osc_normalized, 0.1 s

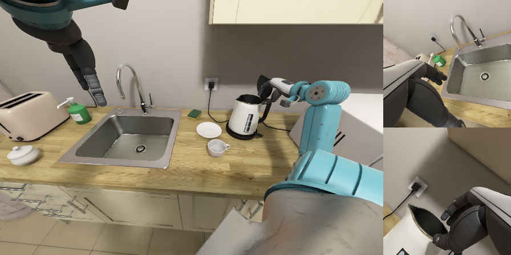R 315 -637 249, 51 -23 -83, 70 -45 55, 28, tips 15 25 124, 21 69 125, 4 68 125. L 467 -72 387, 0 0 -100, -100 0 0, 96, tips 15 12 123, 21 -106 124, 4 -106 125. Camera 126 -56 500, 59 -51 -63, -66 -76 0

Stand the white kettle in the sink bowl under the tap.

[0.023, -0.014, -0.013, 0.000, 0.000, 0.000, 0.40, 0.000, 0.000, 0.000, 0.000, 0.000, 0.000, 0.000, 0.000, 0.000, 0.000, 0.000, 0.000, 0.000, 0.000, 0.000, -1.00, 0.000, 0.000, 0.000, 0.000, 0.000, 0.000, 0.000, 0.000, 0.000]
